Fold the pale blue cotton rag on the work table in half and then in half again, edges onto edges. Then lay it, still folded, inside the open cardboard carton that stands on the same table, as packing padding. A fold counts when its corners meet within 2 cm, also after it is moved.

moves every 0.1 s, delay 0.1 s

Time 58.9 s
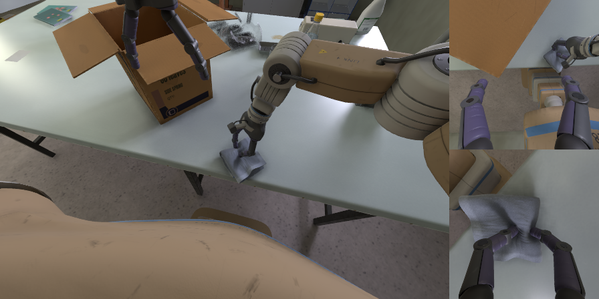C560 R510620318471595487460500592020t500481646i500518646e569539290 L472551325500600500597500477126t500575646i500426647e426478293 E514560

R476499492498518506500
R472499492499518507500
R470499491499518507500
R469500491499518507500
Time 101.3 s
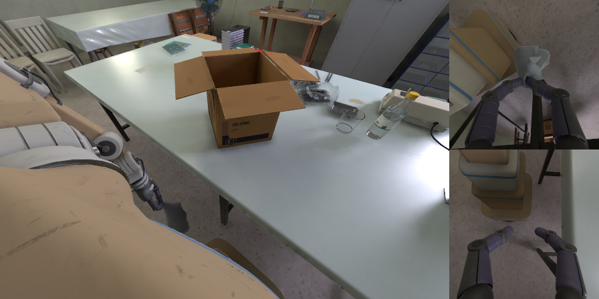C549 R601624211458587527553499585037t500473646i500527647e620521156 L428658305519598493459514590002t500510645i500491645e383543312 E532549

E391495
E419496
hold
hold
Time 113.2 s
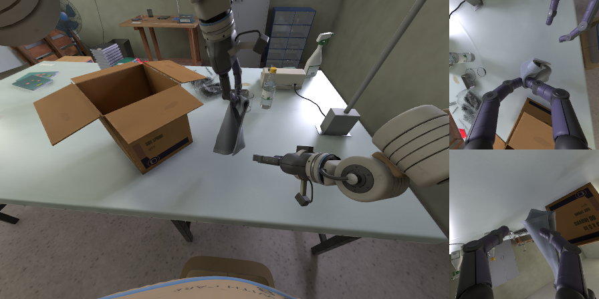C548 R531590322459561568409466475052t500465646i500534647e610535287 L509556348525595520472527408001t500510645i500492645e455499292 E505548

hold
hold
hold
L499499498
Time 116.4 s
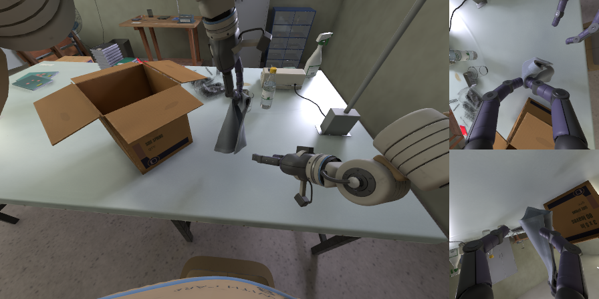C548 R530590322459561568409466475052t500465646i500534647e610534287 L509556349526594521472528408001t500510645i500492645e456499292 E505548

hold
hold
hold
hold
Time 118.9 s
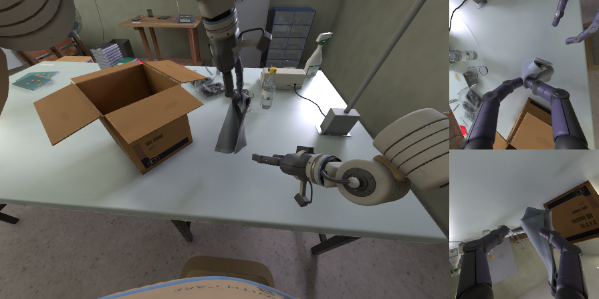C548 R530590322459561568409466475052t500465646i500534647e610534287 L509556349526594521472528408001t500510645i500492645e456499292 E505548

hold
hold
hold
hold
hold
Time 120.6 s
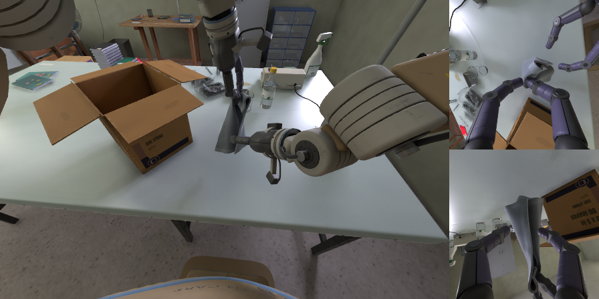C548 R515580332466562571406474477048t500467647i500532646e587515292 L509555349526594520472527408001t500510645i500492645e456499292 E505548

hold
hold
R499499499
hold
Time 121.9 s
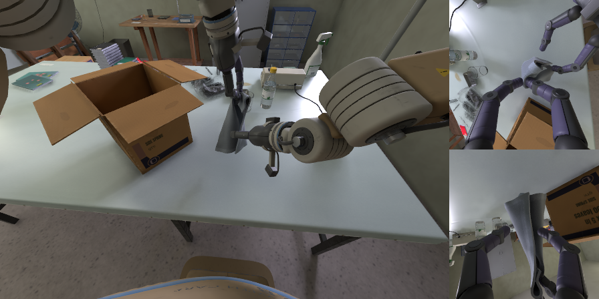C548 R516581337466562571406474477048t500467647i500532646e590517292 L509555349526594521472528408001t500510645i500492645e456499292 E505548

R505500509
R506501507
R507502505
R507505502
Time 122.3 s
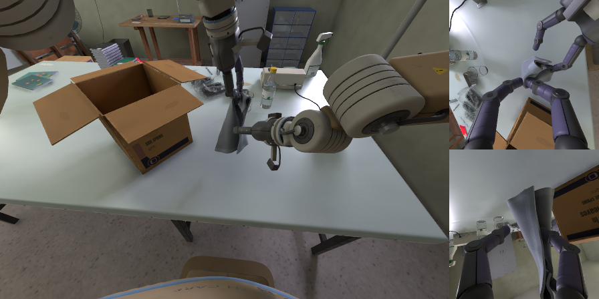C548 R519582340467562571406474478048t500467647i500532646e593520292 L509555349526594521472528408001t500510645i500492645e456499292 E505548

R506509500
R504512498
R503512497 L498499498500499500500
R501513496
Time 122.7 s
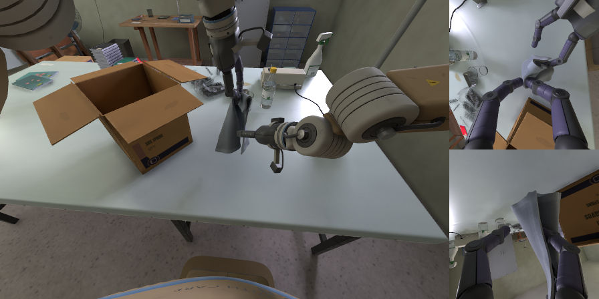C548 R521586340466562571406474478048t500467647i500532646e596524292 L509555349525594521472527408001t500510645i500492645e456499292 E505548

R501513496
R500514495
R499513495e500509502
R499511495
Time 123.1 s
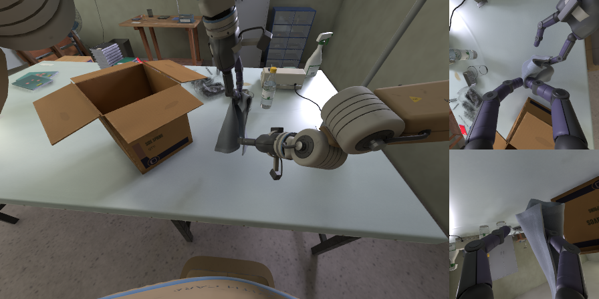C548 R522593339467562571406474478048t500467647i500532646e596528293 L509555349525595521473527408001t500510645i500492645e456499292 E505548

R499508495
R499504496
hold
R499499499
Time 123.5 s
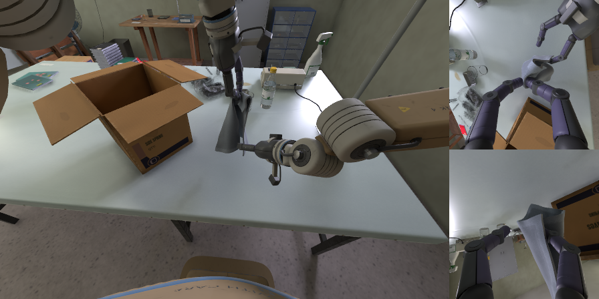C548 R522595338466562571406474478048t500467647i500532646e596530294 L509555349525595521473527408001t500510645i500492645e456499292 E505548

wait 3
R499497499t500501499
R499495500t500505499i500495500
Rt500505500
R497497499t500505500
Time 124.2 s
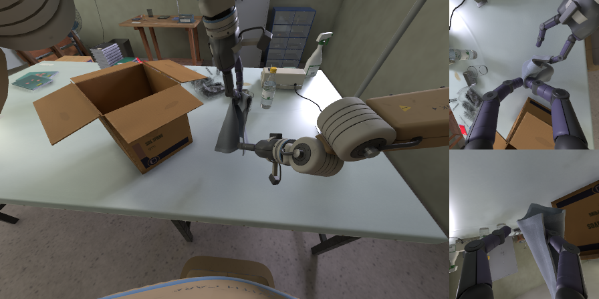C548 R522595339466562571406474478041t500471646i500529646e596529293 L509555349525595521473527408001t500510645i500492645e456499292 E505548

R496498498t500504500i500496500
R496497498i500496499
R496497498t500507498i500490498
R496498498t500505500i500496500
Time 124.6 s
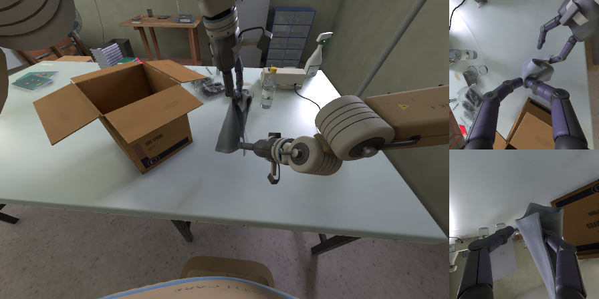C548 R520594338466562571406474478031t500476646i500523645e595529294 L509555349525595521473527408001t500510645i500492645e456499292 E505548

R496498498i500497501
R496498498t500502501i500498501
R496497498t500504501i500497501
R496497498t500504500i500496500
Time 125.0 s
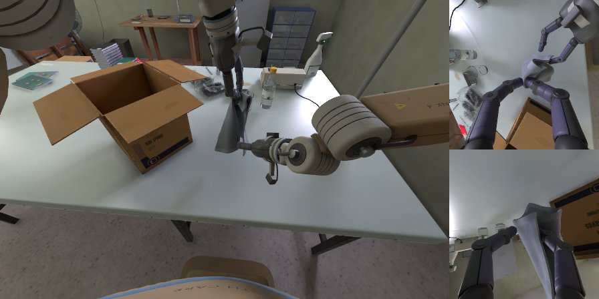C548 R519594338466562571406474478022t500481646i500519646e593529294 L509555349525595521473527408001t500510645i500492645e456499292 E505548

R496498498t500505500i500496500
R496498498t500505500i500495500
R496498498t500505500i500496500
R496497498t500505500i500496500
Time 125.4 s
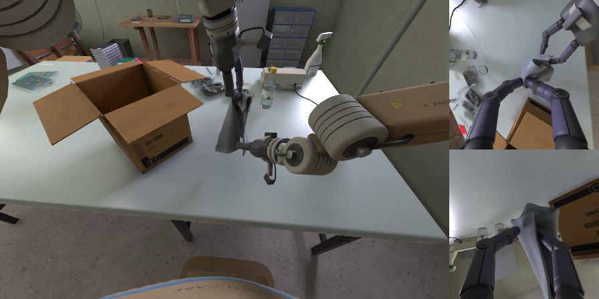C548 R518594338466562571406474478011t500487646i500515646e592528295 L509555349525595521473527408001t500510645i500492645e456499292 E505548

Rt500505500i500495500
R498498498t500505500
Rt500505500i500495500
Rt500505500i500495500
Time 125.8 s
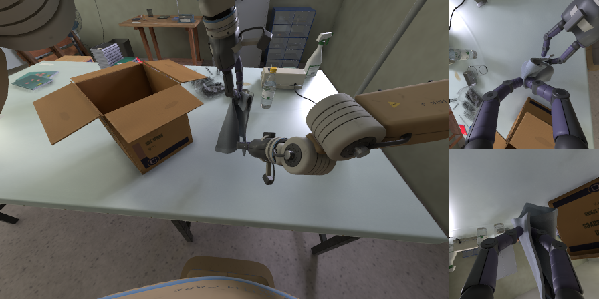C548 R517593338466562571406474478002t500492646i500511647e591528295 L509555349525595521473527408001t500510645i500492645e456499292 E505548

Rt500506500i500494500
Rt500507499i500493499
Rt500506497i500492497
Rt500512494i500483493
Rt500517491i500476488
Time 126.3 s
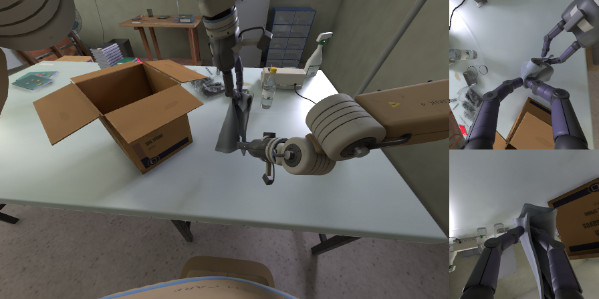C548 R517593338466562571406474478001t500493648i500510648e591528295 L509555349525595521473527408001t500510645i500492645e456499292 E505548

Rt500518491i500476488
hold
hold
hold
R502496495498495499500 L498501494500505500500e494498502
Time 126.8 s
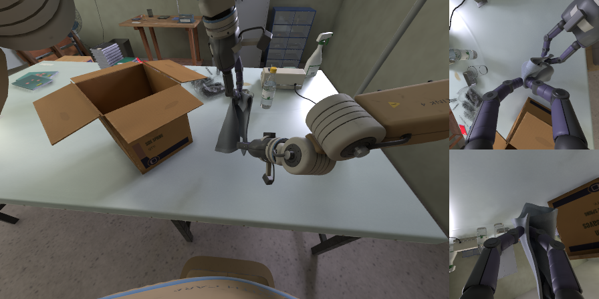C548 R517593338466562571406474478000t500493647i500510648e591528295 L509555349525595521473527408001t500510645i500492645e456499292 E505548

R505492491495490497500 L496504489499510501500
R508489488493485495500 L495505484498514502500
R508488487493483495500 L495506482498517503500
R509487486493482494500 L494506482498518503500
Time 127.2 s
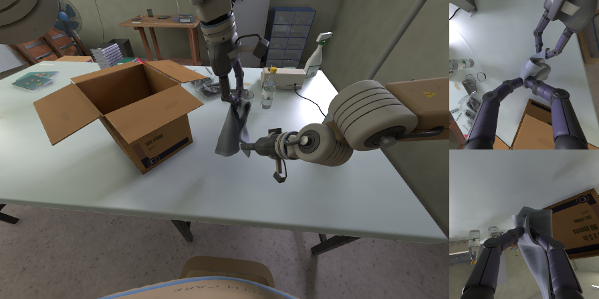C548 R520591333458570558410477463000t500493647i500510648e601526290 L508558344526596514455525414001t500510645i500492645e451498293 E505548

R509486486492482494500 L494506482498518503500
R509487486492481493500 L493506481498518503500
R509488486493482492500 L493507481499518503500
R509488486494482492500e504485492 L494507481499518503500
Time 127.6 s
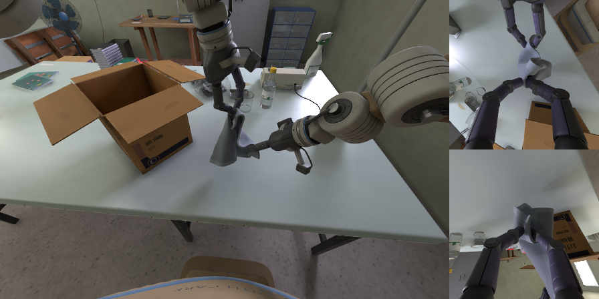C548 R524586328453579539420481443000t500493647i500510648e608521286 L506561336524597506434521428001t500510645i500492645e447497294 E505548

R508488486494482492500 L494506482499518504500
R508488487494483491500 L494506481499518504500
R508488486494483490500 L495507481499518504500
R507488486495482490500 L494507481499519503500
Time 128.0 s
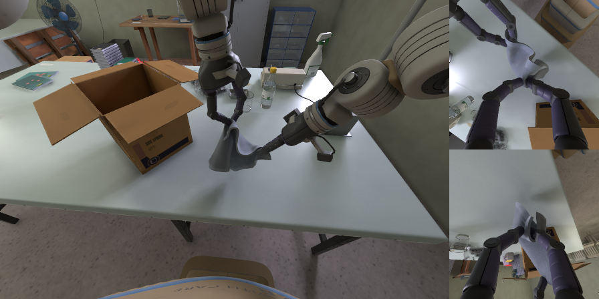C548 R528582322456587521435485426000t500493647i500510648e607514283 L504564329519598499416516448001t500510645i500492645e446496293 E505548

R507488486496483490500 L494506482500518503500
R507489486497483490500 L494506481500518504500e500494495
R507489485497483490500 L495506481501518504500
R507488485498483490500 L495506481501518503500
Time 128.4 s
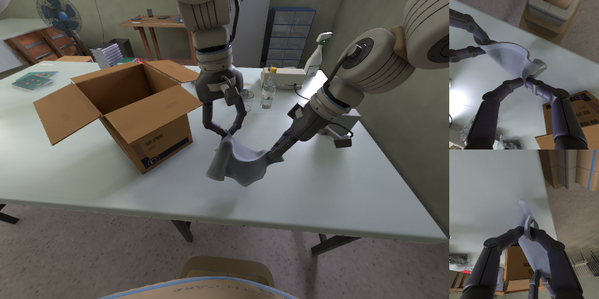C548 R532578316465593507453489412000t500493647i500510648e603508283 L502567322513599495405511472001t500510645i500492645e446494291 E505548

R507488485498483490500 L495506481501519503500
R507489485499484489500 L494506481501518503500
R507489486499484489500 L495506482501517503500
R506490487500486491500 L495505483501516503500
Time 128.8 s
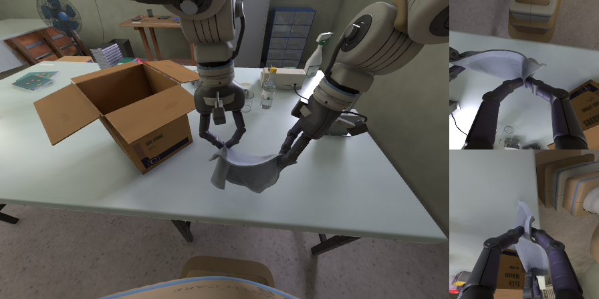C548 R536573310479598498474493404000t500493647i500510648e597500281 L500570314507600494400507497001t500510645i500492645e445492290 E505548

R504492489500489493500 L496504486501513503500
R502495493500493495500 L498502492501507501500
R501497497 L499500496500503500500
L499499499
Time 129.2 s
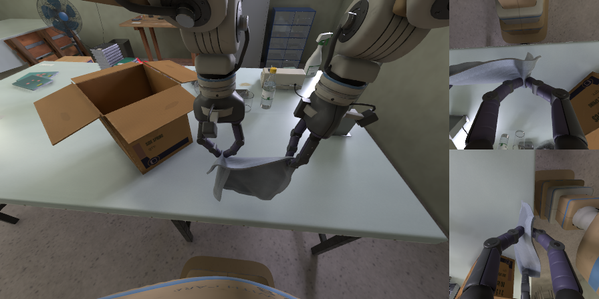C548 R537571308486599496484494401000t500493647i500510648e593497280 L499572311504600494401505510001t500510645i500492645e445491290 E505548

hold
hold
hold
hold
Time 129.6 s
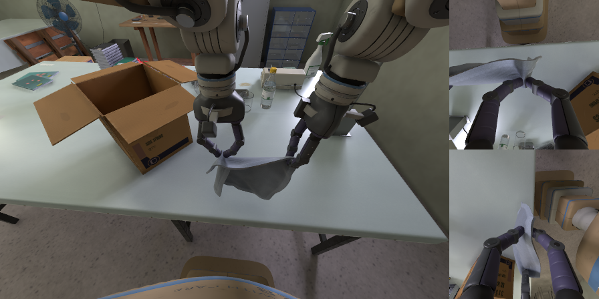C548 R537571307486599496484494401000t500493647i500510648e593497280 L499572311504600494401505510001t500510645i500492645e445491290 E505548

hold
hold
hold
hold
